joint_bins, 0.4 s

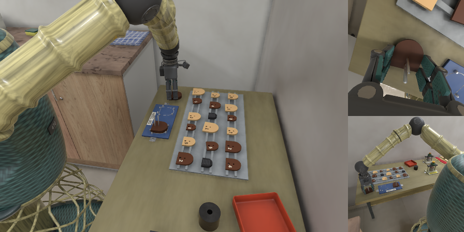R joints 121 -16 56 87 -51 -56 87, 594 350 20, 1 -1 -100, -9 -100 1, 57. Torso joints 527. Base. Camera 535 -573 591, 5 79 -61, 99 -10 -4

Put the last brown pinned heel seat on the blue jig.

130 129 129 129 130 127 127 120 128 128 128 128
